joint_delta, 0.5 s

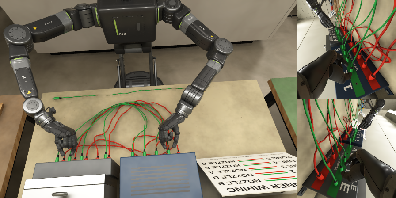R joints 115 47 -130 74 3 23 29, 698 -271 130, 86 2 -51, -2 100 0, 10, tips 16 29 124, 15 65 126, 7 43 74, -10 40 66, -21 39 59. L joints 84 42 -76 83 80 -29 -69, 698 147 129, 86 2 -51, -3 100 -1, 10, tips 15 -29 124, 15 -65 126, 7 -43 72, -10 -40 66, -22 -40 59. Torso joints 246. Base. Camera 881 63 887, -47 1 -88, 6 100 -2

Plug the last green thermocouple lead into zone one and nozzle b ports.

R355734720791445261342501t500499500i500500500m499500500r500500500l500501499 L444619559766096342999501t500500500i500500500m500499503r500500500l501501501 B500500500
